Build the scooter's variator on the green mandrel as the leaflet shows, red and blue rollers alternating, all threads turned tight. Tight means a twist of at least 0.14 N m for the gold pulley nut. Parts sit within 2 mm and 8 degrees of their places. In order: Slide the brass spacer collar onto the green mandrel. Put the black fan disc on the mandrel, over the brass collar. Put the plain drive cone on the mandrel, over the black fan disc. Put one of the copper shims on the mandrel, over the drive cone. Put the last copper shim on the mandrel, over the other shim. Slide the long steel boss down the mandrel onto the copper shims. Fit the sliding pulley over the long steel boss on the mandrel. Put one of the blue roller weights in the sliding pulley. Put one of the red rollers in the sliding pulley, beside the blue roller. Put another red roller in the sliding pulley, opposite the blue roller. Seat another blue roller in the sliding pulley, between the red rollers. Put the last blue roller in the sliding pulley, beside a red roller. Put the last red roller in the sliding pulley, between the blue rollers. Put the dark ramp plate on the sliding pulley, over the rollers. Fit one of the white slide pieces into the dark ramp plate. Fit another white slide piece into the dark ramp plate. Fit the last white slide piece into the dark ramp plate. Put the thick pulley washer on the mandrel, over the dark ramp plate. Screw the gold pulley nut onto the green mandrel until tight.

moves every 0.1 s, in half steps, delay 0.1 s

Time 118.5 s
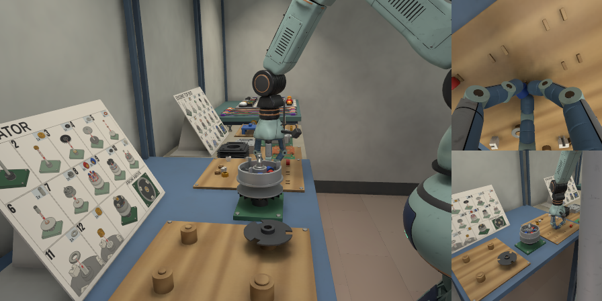C516 R531577478500600499405499468005t500487646i505503643m490508646e572447444

Ri494497497m511490493
Rt500508496i497498498m508491495
R500498500500502500500t500507497i499499499m506492496
R499482496501506501500m506491496
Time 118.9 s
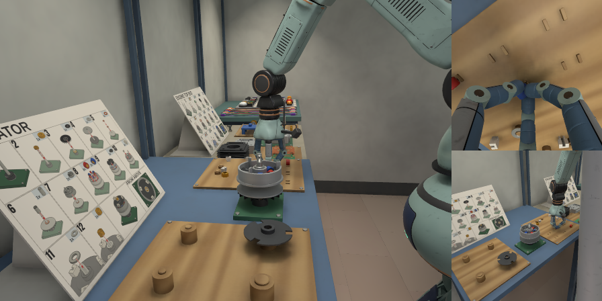C516 R531577478500600499405499468005t500487646i505503643m490508646e572447444

R495462488503514503500
R487448468503536506500
R481444447504558510500
R476440432504574513500t500508496i498499499m507490494
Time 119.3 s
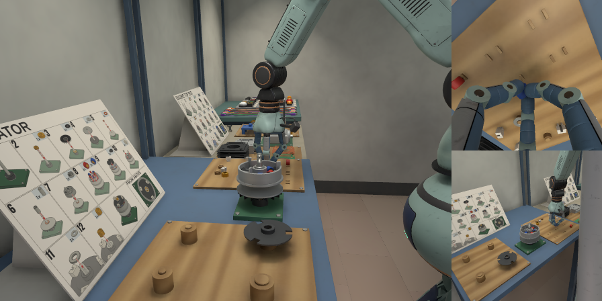C516 R528567471495600503400495494005t500487646i505503643m489508646e577440437

R473436424502584517500t500509496i496498499m508489494
R472438422499586520500t500510495i495498498m510488493
R472440422496588522500t500511495
R469442419493590525500i496498497
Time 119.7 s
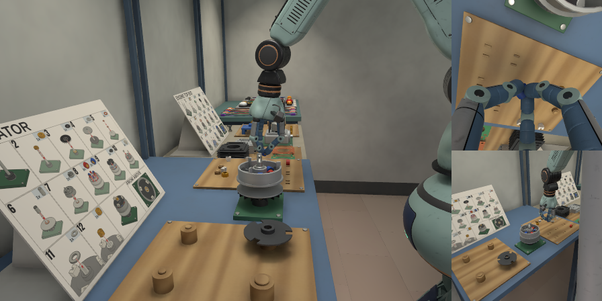C516 R522555457486599509413484547005t500487646i504502643m489507646e587431424

R469446417490588525500m510488492
R469458417489582524500
R469470417488580525500
R475504431488572525500
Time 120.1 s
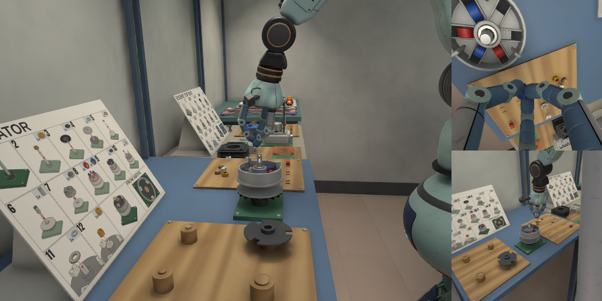C516 R514544437475595517471476593004t500487646i504502642m489507646e594427415

R484542450488562522500
R490558468489546518500i497498498m510487492
R496554487491528511500
R500534497494514505500
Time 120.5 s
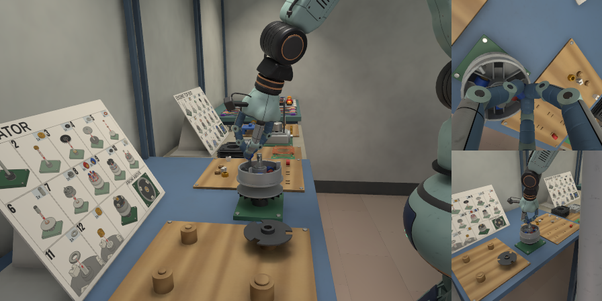C516 R511553430470593521505480598004t500487646i504502642m489507646e586429414

R503514500
hold
hold
R497502503503502500500t500511494i498499499m509486492
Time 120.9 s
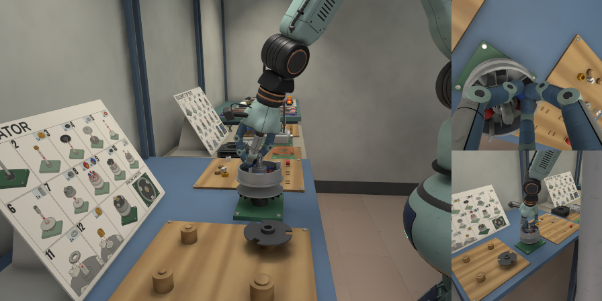C516 R512556430469593520510482598004t500487646i504502642m489507646e585430414

R494506503
R496508501
R500508500
hold
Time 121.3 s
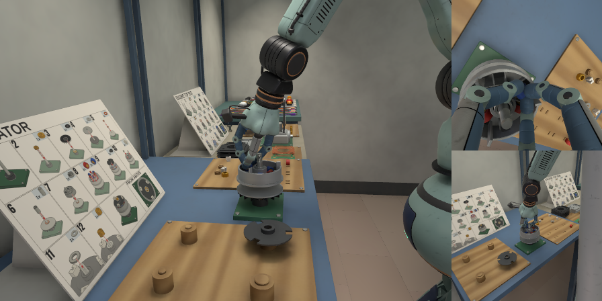C516 R511557430469593522510481598004t500488646i504503643m489507646e583431414

hold
hold
hold
hold
